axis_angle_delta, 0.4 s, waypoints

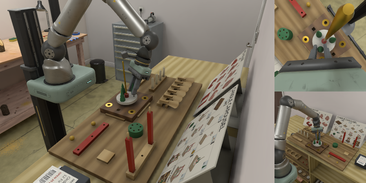R 504 -7 955, -21 -29 -93, -83 56 1, 22. Base. Camera 903 -687 1381, -42 77 -48, 88 48 -1

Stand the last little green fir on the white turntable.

position: -0.1 0.1 -0.5; rotation: 0.62 0.78 0.02 0.5; gripper: 0.0
base: 0.0 0.0 0.0
